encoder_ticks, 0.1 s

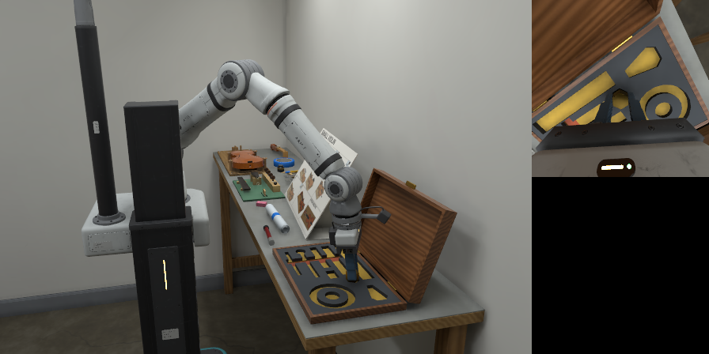R joints 137 50 83 5 39 -22, -408 -458 42, -6 -12 -99, -89 46 -1, 27. Torso joints 551. Base. Camera -1338 -74 582, 94 -17 -29, -19 -98 -1
3603,2616,2996,2101,2497,1793,27,551,0,0,2048

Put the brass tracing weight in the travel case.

3603,2621,2999,2102,2490,1792,0,551,0,0,2048
